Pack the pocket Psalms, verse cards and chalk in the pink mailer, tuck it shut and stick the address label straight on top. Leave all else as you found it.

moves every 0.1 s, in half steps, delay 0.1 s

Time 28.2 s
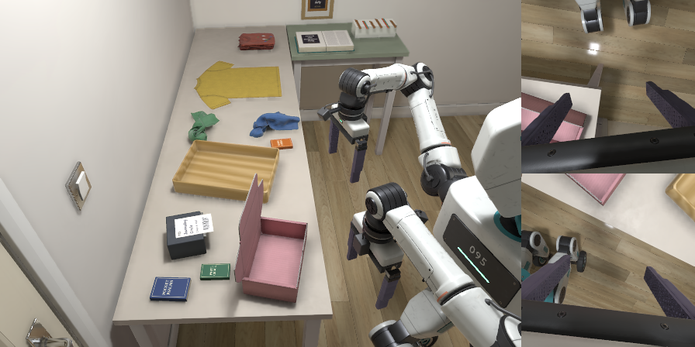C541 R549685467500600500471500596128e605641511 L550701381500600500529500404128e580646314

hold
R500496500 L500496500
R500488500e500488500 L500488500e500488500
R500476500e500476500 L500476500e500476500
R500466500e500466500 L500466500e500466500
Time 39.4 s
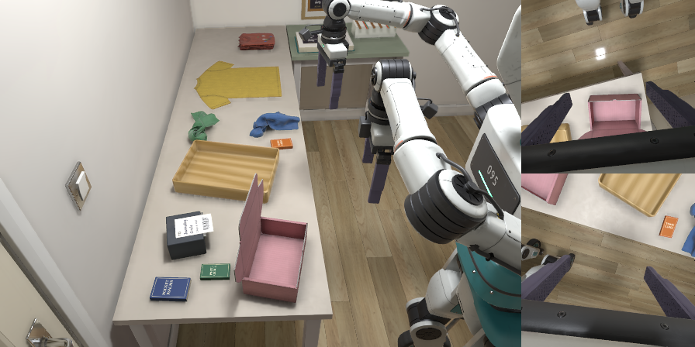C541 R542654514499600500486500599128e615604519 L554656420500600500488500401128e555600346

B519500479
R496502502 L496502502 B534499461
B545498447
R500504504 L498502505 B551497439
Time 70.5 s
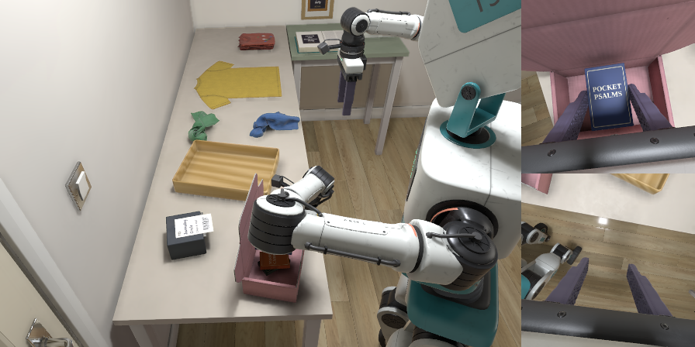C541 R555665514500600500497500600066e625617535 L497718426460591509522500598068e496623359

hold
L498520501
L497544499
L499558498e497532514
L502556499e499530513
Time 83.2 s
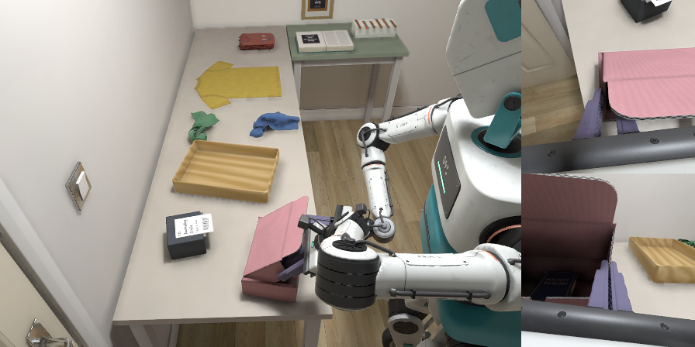C541 R510721449404510528528507596002e578684499 L500719400443581514514493599018e521620332

L525472482488512503500
L522462460492508501500
L506456445496502495500e520470426
L477448453494500481500e529464417
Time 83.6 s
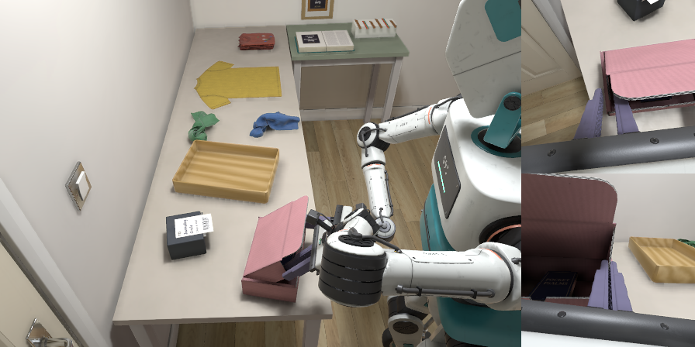C541 R510721449404510527528508596002e578684499 L504713395443581513521499598018e522615329

L454438481491502469540e533452440
L450436515490510463540
L463442540492520466540
L482462549494528476540
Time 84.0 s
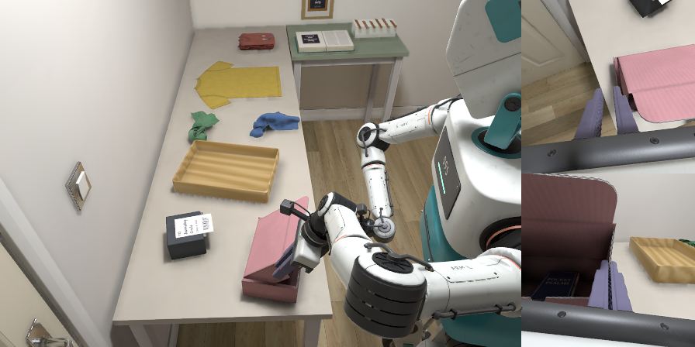C541 R510721448404510527528507596002e578684499 L497700391460591510523500597023e528606317

L497482549496532486534
L501490552497538493500
L502492554497542493500
L503492547497538493500
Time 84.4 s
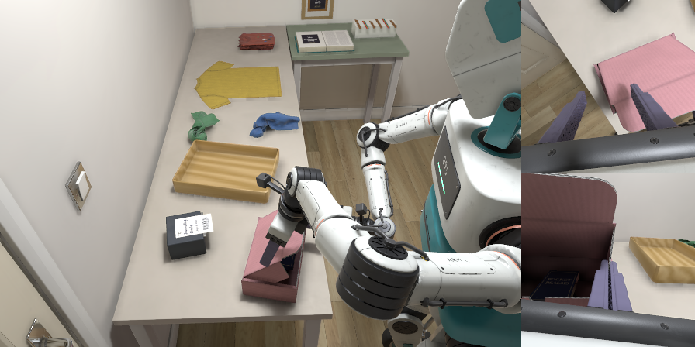C541 R510721448404510527528507596002e578684499 L494694402475596514546499589079e526607323

L503494538498534495500
L503494536495536493500
L503494536493540494500
L503494531496536495500
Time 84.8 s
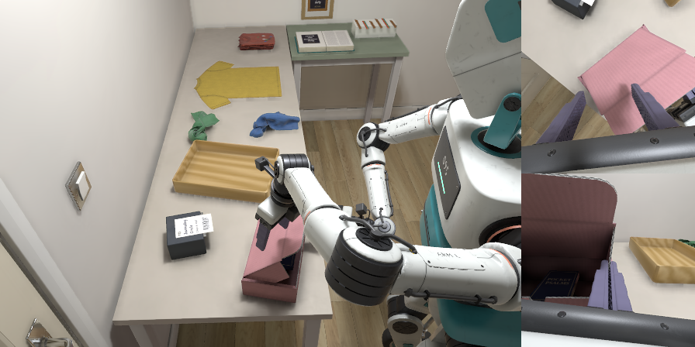C541 R510721448404510527528507596002e578684499 L495693411485598516569498572079e524610329

L502496525496532495500
L503496523494536496500
L503496523494538496500
L502498519494534496500
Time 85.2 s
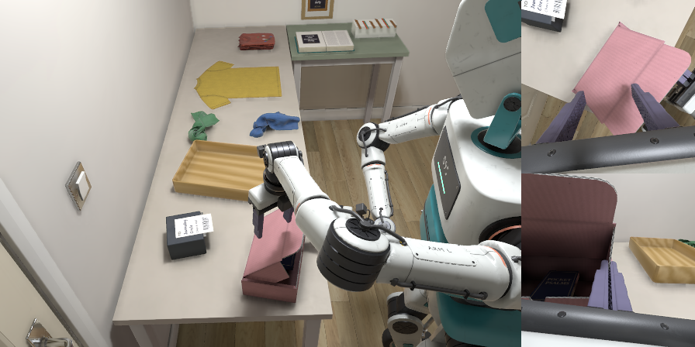C541 R510721448404510527528507596002e578684499 L496691417494599515587498550079e522613336

L502498514494532496500
L501498513493534499500
L501498513493536499500
L502498514492536497500
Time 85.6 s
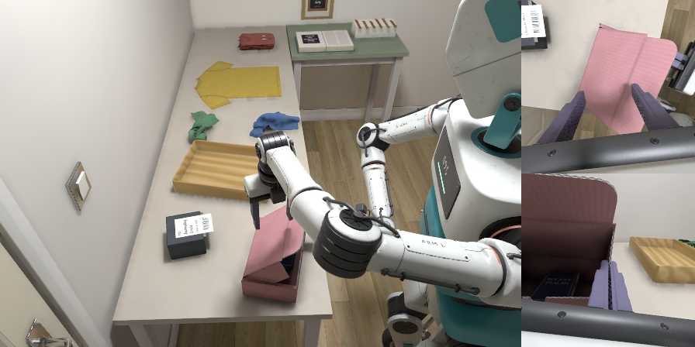C541 R510721448404510527528507596002e578684499 L496691421500599511597498526079e522615343

L501498513493534499500
L501498513492534501500e505496537
L501498513492534501500
L507506512493534499500
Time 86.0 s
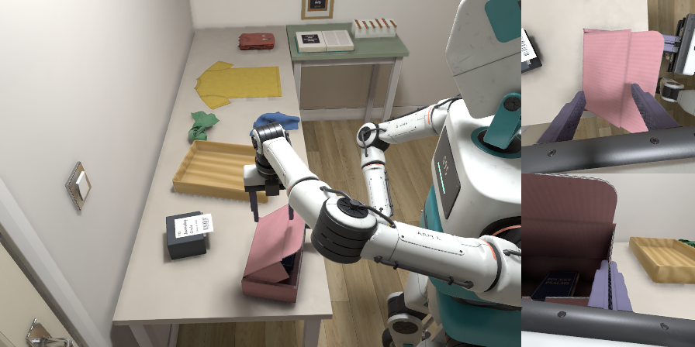C541 R510721448404510527528507596002e578684499 L497690424503600505600497499079e522616351

L518518507493528499500
L527530501496516500500
L531536495
L525536493500500496500
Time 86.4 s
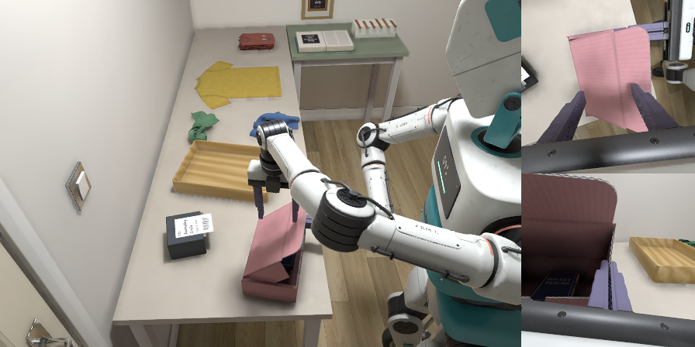C541 R510721448404510527528507596002e578684499 L501694425504600499598496478079e523618356

L520536496499500492500
L514540496497500493500
L507542497497500493500
L497544499499500492500
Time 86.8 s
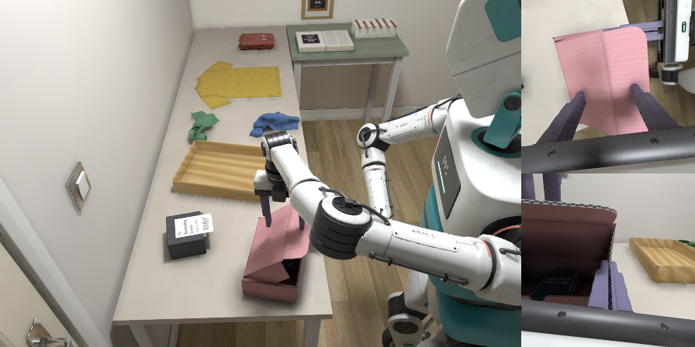C541 R510722448404509527528507596002e578684498 L505701425508600498597492478079e522622355

L489544500499500494500
L481540502498500495500
L477534503498500495500
L482526504496500491500
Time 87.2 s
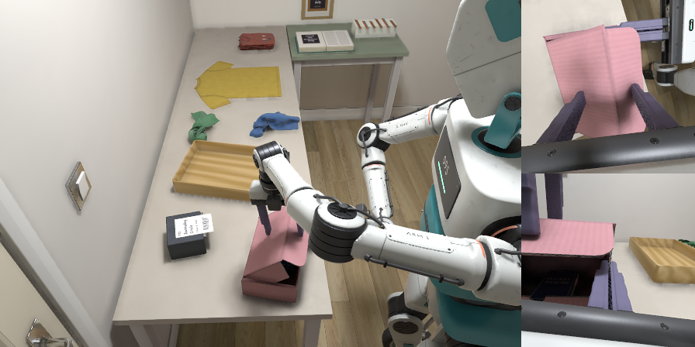C541 R510721449404509527528507596002e578684498 L504709425515599497596484478080e522628359

L489518500497500488500
L494512501499500494500
hold
hold
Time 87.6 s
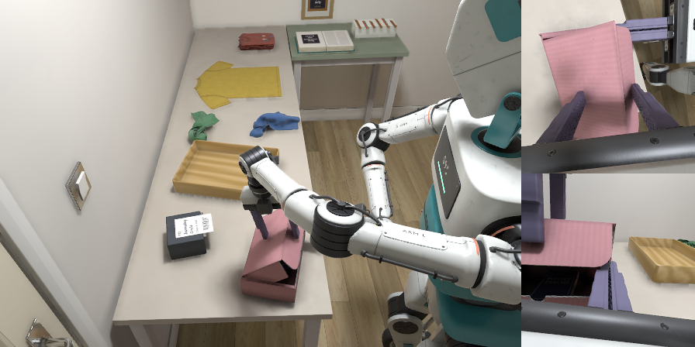C541 R510721449404510528528507596002e578684498 L502712425524597495595476478080e523634365

R500500500499500498512
hold
hold
hold
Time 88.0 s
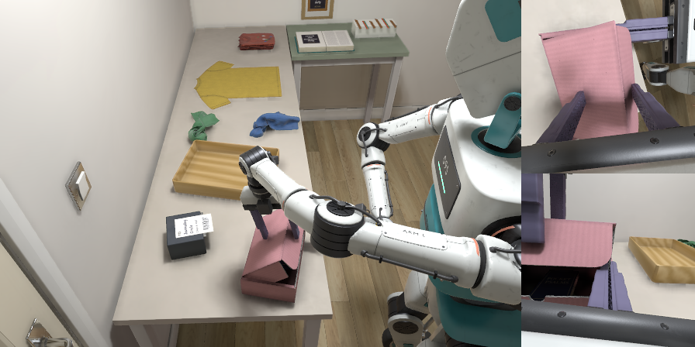C541 R510721449404510528529507596012e578684498 L502712425524597495595476478080e523634365

hold
R507500501502496499500e510500509
R514500503507490497500e525502522
R529498501510490498500e528502525
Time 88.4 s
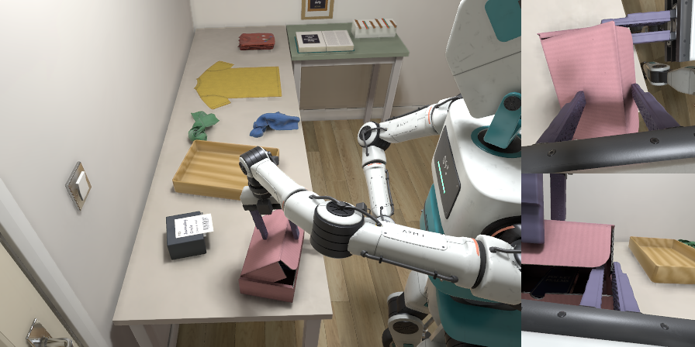C541 R511721449404510526527505596014e579684499 L502712425523597495595476478080e523633365

R542496497508492499503e530506518
R545496502507486495500e539496535
R536496517505478491500e547470562
R523498533501466488500e550428589
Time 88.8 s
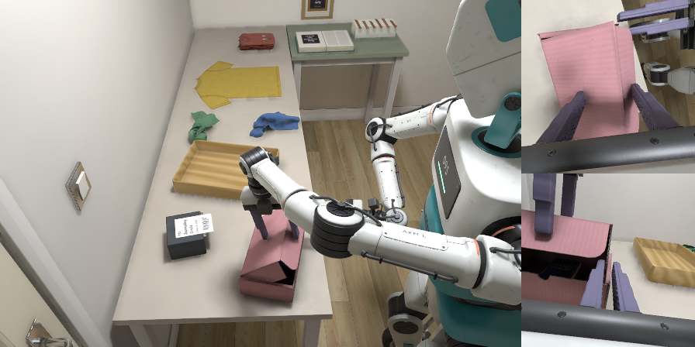C541 R520720449402513517517499599014e586684506 L502712425523597495595477478080e523633365

R514498546497456484540e562388602 L497502499500498500482
R495498554485466480540
R469498559468488481500
R449498553460504483500
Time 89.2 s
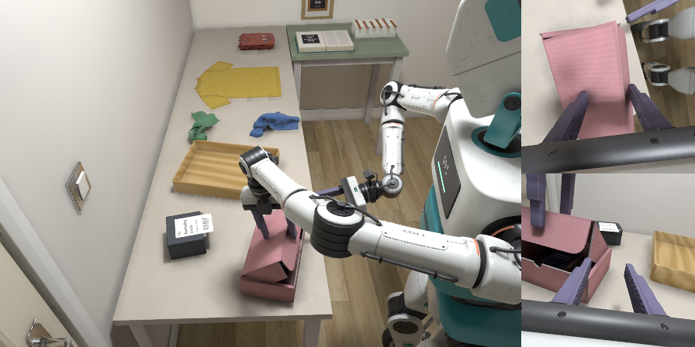C541 R521720460404525491492507599057e600663526 L501712425523597495595477479063e523633364

R440496544458512483500
R444494531460516485500e491478504 L502506499499500503500
R453492516468514488500e485486500 L504508498501500506500
R454490505471512489500e479490496 L505514498503500512500
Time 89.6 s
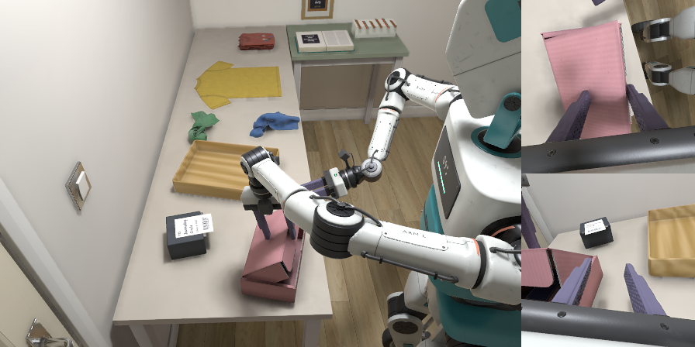C541 R508719469406533491504537593057e603655530 L502712425521598495595479479063e523633364

R450486500468514488500e473490494 L509520496505500522500
R449486494469514489500e468492492 L512526497506500528500
R453488488472512490500 L512528497507500530500
R452486484474510490500 L509528496507500530500
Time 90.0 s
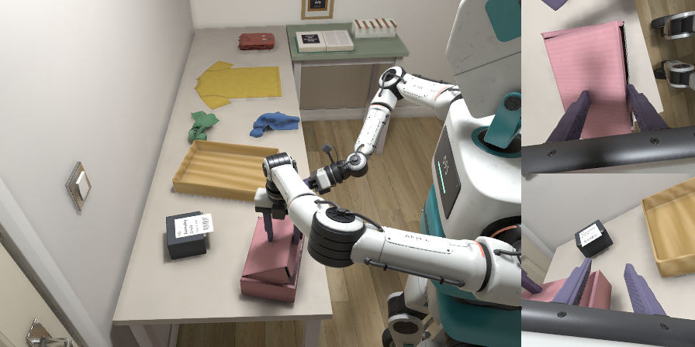C541 R498716468408539492517557581057e597653528 L504717425503600499598497478063e521629356

R447486479471512489500 L507528497507500530500
R446488476471512489500 L507526497505500526500
R448492475471512489500 L505522498504500520505e503486507
R448492477472512490500 L504514498502502510500e502490505
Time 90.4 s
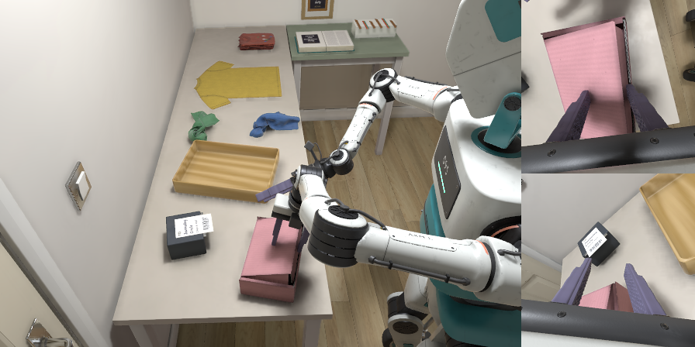C541 R486713463411545491529571564057e589653525 L506722424480598504596521479063e521624353

R449494479472512490500 L502506499501502502508
R445498478472512490500e467516475 L504506498499500492500
R439502481469512489500e470528472 L506506499496500482507
R436510482464514487500e469526470 L510508498493500475500
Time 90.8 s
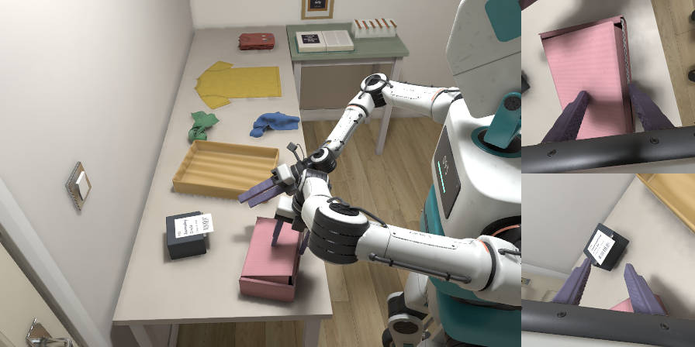C541 R474712458414549489540581544057e580654520 L507723424480598505596520479078e521623354

R428512486460516485500e467528464 L512510497492500473500
R436510489466514487500 L512514497494500472500
R453508492474512492500 L508514499495500474500
R472504497483508496500 L506514499496500480500
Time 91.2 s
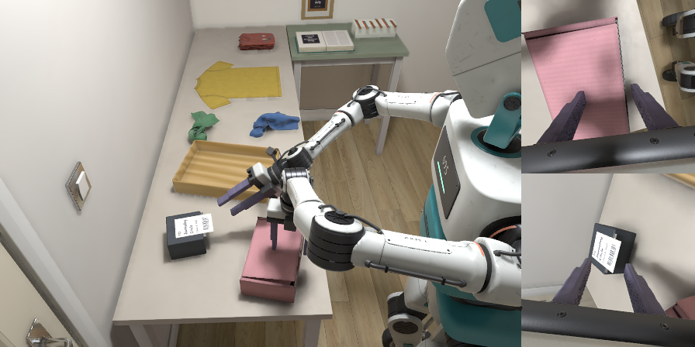C541 R460714455417554484552584516057e573659512 L508725424499600500598501479078e521629354

R489502500493502499500 L504514500496500486500
L504510500498502490500
L504506500
hold
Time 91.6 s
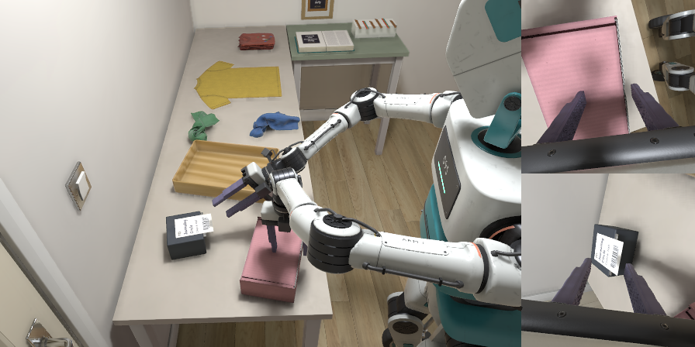C541 R457715455418554483553584511057e571660510 L508727424508600498597492478078e521634356

L504506500499500498500
hold
hold
hold
L503482501
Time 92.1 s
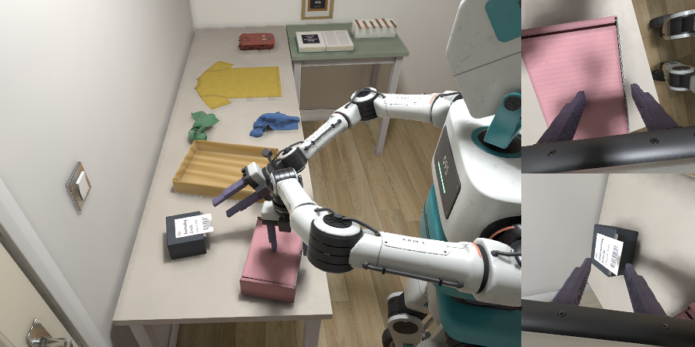C541 R457715455418554483553584511057e571660510 L508727424507600498597493479078e521633357

L504458498500502496460
L499438492499510498460
L495436483500518500460
L492458477500524500500
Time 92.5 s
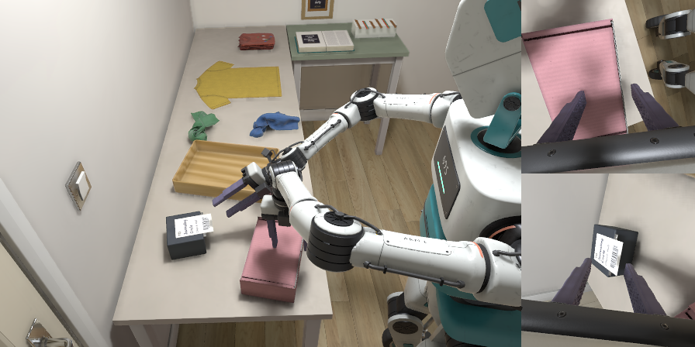C541 R457715455418554483553584511057e571660510 L508719423508600498597492475078e521629355

L492482473500528500500
L491494469499536503500
L489496465499540503500
L490496467501536502460
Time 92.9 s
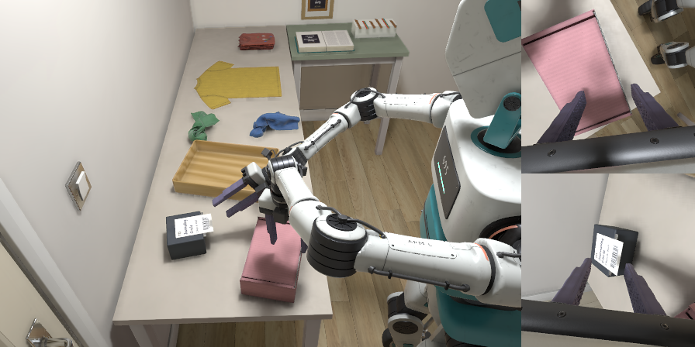C541 R457715455418554483553584511057e571660510 L506713416506600496587493451059e520625347

L492496471501532502460
L489496470499534503500
L490496467499538503500
L491498469501536502500
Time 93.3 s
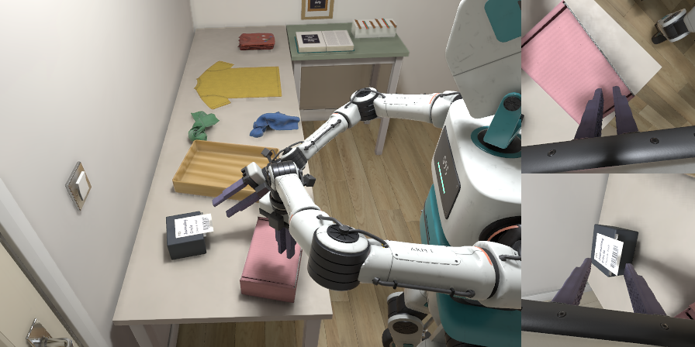C541 R457715455418554483553584511057e571660510 L504712410503600495573494432007e520625343

L490498472501532502500e501492473
L492496471500532500500e502488475
L491496469500536500500e502492471
L490496467501534502500e503498466
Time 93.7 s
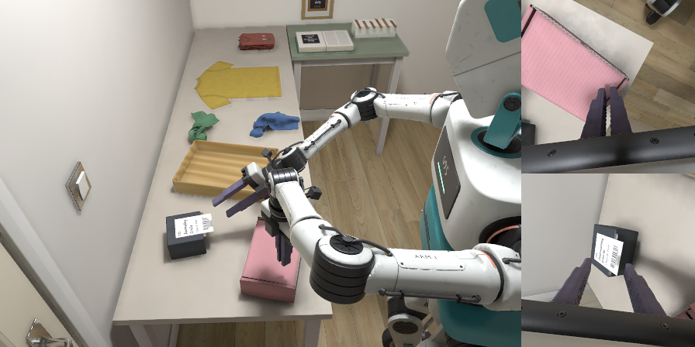C541 R457715455418554483553584511057e571660510 L502711402501600495549496413007e520623334

L492498471501532502500
L492496473503534501500
L492496471503536501500
L491496469501534502500
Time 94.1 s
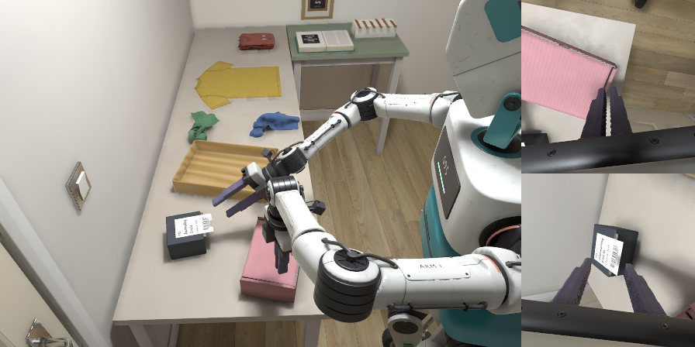C541 R457715455418554483553584511057e571660510 L500710397498600497528498404007e520623328

L489496470500534500500
L489496465500540500500
L489496461503544501500
L490496467503538501500
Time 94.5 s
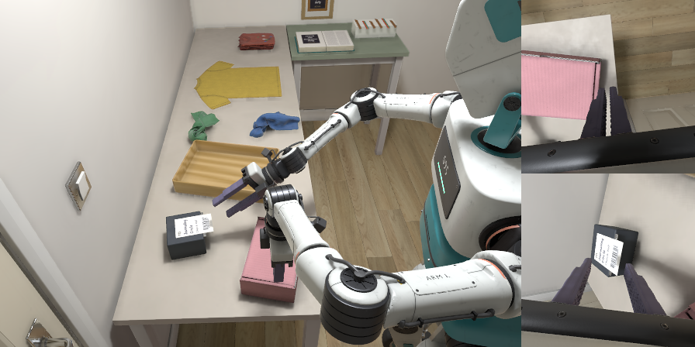C541 R457715455418554483553584511057e571660510 L498709389497600499499499400007e522623321

L492498477500526500500
L498500490500514500500
hold
hold
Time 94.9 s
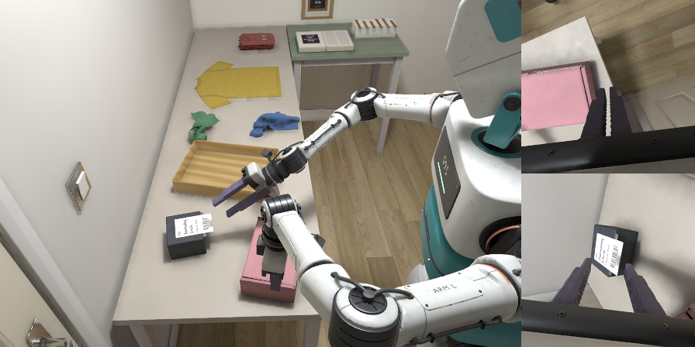C541 R457715455418554483553584511057e571660510 L497709384497600501478500402007e524624315

hold
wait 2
L498500501
hold
hold
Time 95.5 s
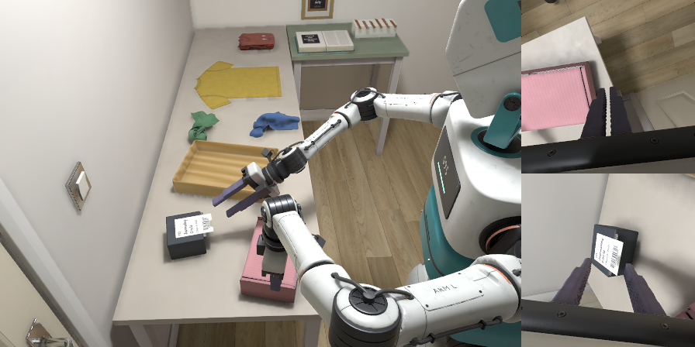C541 R457715455418554483553584511057e571660510 L496709384496600501478500402007e524624315

hold
R488512497
R473524494
R469526494
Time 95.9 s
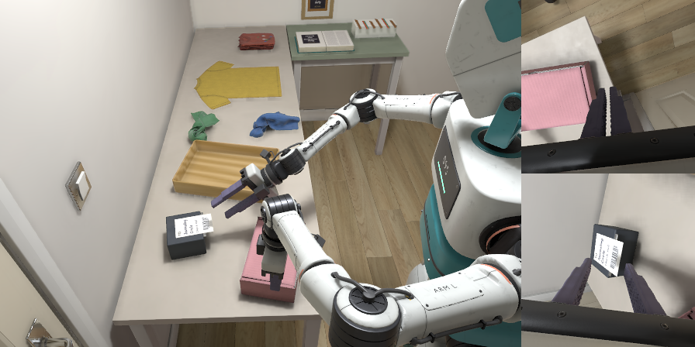C541 R455717455418554483553584511057e570661509 L496709384497600501478500402007e524624315

R471520493
R473518494
R476518495
R476518495
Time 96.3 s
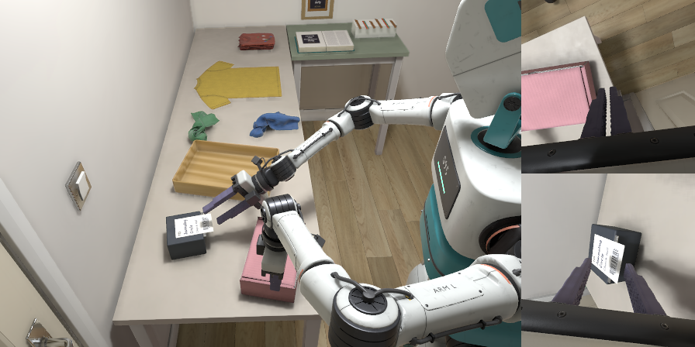C541 R449721453418554483553584511057e566663503 L496709384497600501478500402007e524624315

R478514494
R488508497
hold
hold
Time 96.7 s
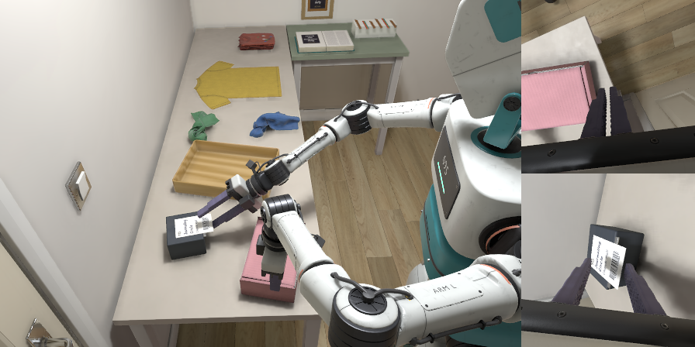C541 R445724452418554483553584511057e563664499 L496709384497600501478500402007e524624315

R501500502500500500460
R499500503500500500460
R500500500500500500460
hold
R500500500500500500460
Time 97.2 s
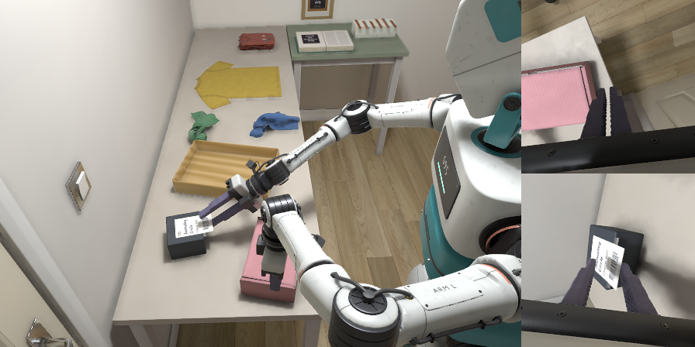C541 R445724452418554483553584511032e563664499 L496709384497600501478500402007e524624315

R500500500500500500479
hold
hold
hold
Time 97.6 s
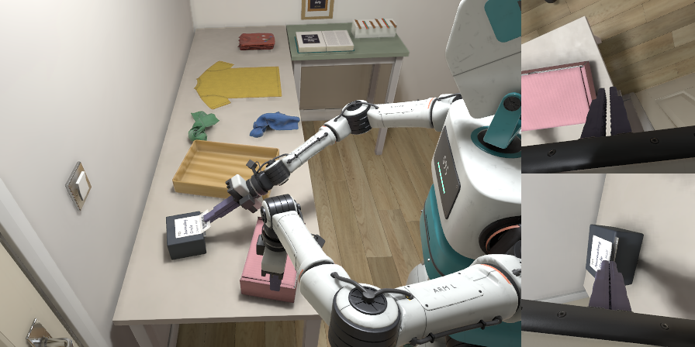C541 R445724452418554483553584511000e563664499 L496709384497600501478500402007e524624315

hold
R496482500
R490462498e489468505
R488448499500500500500
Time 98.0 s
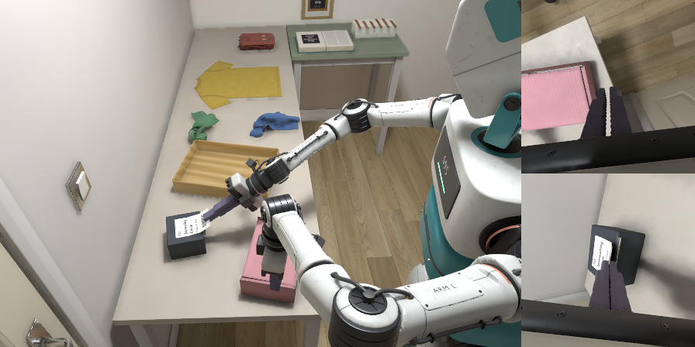C541 R445721452418554483553584511000e563663499 L496709384497600501478500402007e524624315

R492444497
R500438496500496500500
R513434490499488503500
R541456478499470503500
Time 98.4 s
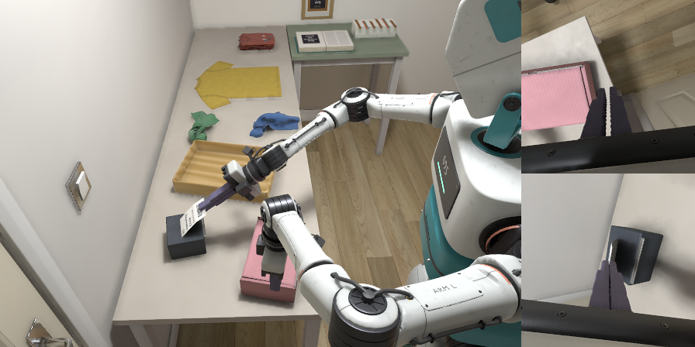C541 R445706451418554480552584513000e562653503 L496709384497600501478500402007e524624315

R564482466497454503500e527440547
R555494471497462503500e515442530
R538498481497474503500
R531502482499480503500
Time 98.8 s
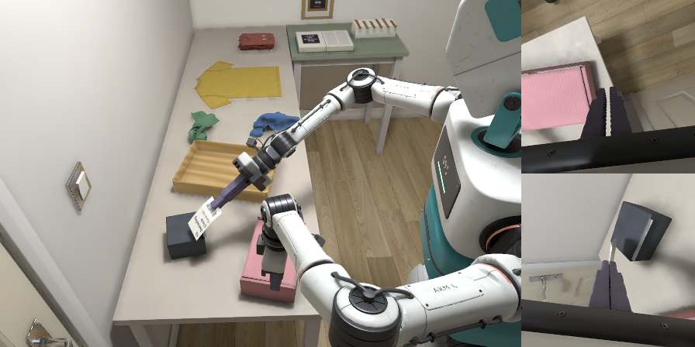C541 R456704445425551457545586525000e566641510 L496709384497600501478500402007e524624315

R530500478498480501500
R533498481498478501500
R540490491500476504500
R555494485499470503500
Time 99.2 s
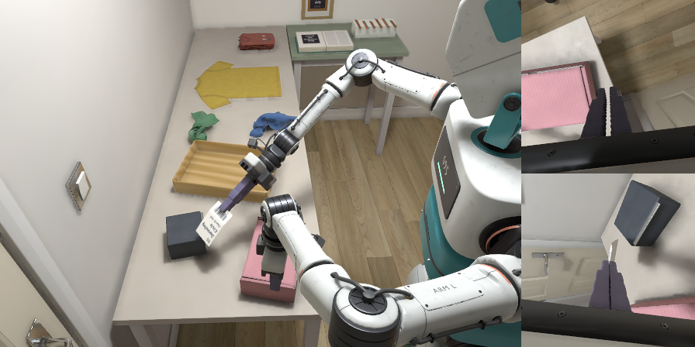C541 R462703442431549447539587530000e563628506 L496709384497600501478500402007e524624315

R559494481498468501500
R558492477498468501500e508480503
R556494478497468503500e510500513
R556496482497468503500e509502511
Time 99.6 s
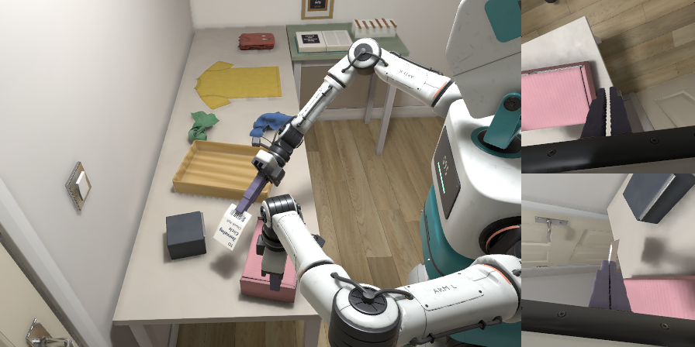C541 R474701438444547431529588536000e563619505 L496709384497600501478500402007e524624315

R556502482499470503500e507506510
R559508481499468503500e504512509
R567518477497462503500e502526510
R567526479497462503500e500536509
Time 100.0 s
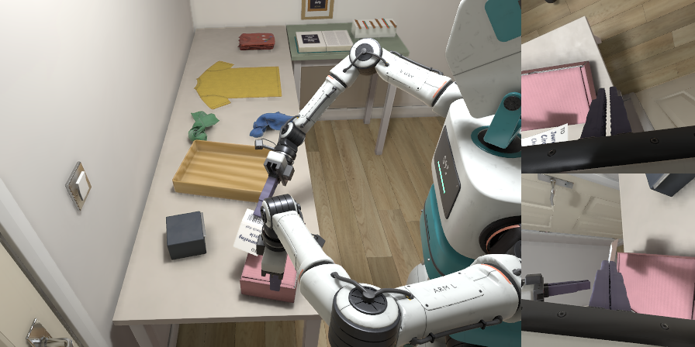C541 R489702433465544417515590541000e565622508 L496709384497600501478500402007e523624315

R557524481497468503500e498534505
R540518487499478503500e500526504
R519508494
R504502500500496500500
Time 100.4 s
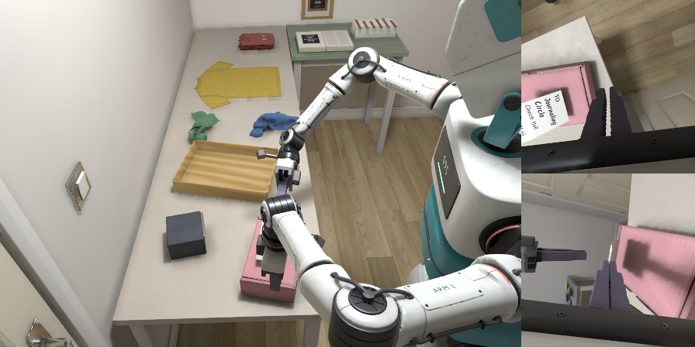C541 R498706430478543412507590542000e565627509 L496709384497600501478500402007e524624315

hold
hold
R501516502e502520505 L497500523
R501530506e504538509 L494500551
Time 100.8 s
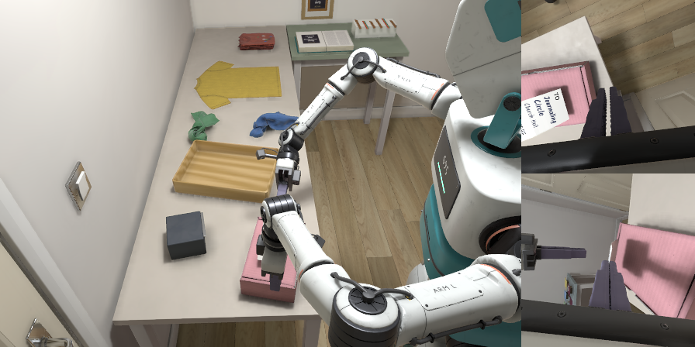C541 R499707430480543412506590542000e565627509 L496709385497600501478500402007e524624315

R500536511e507540510 L491504574
R499532512e506534508 L489508585
R501530513 L492518582
R502528514e510536509 L499530572
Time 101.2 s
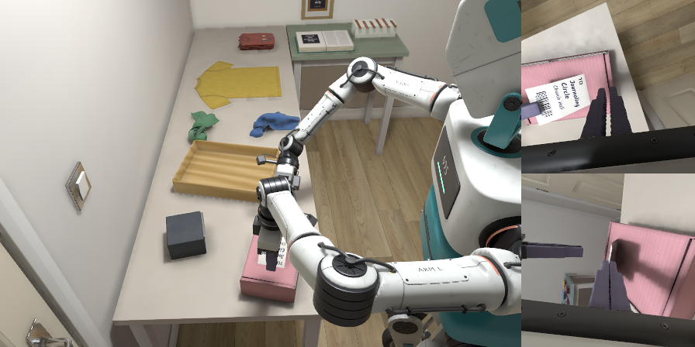C541 R499714432479542412506590542000e566635511 L494710401497600501478500402007e520625329

R501528513e510532507 L502536565
R500532511e498526496 L503542556
R501532506e498522495 L502548539
R501528506e501520497 L501548522
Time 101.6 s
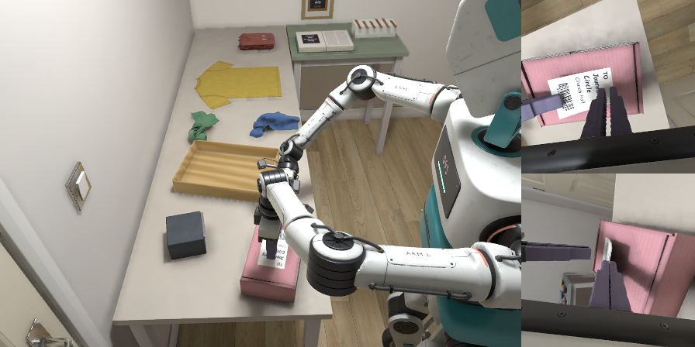C541 R499721435480542412506590542000e567642511 L495719415497600500478500402007e519631344

R502516504e496512495 L500538511
L500526504
L499518503
R500500500 L498516501
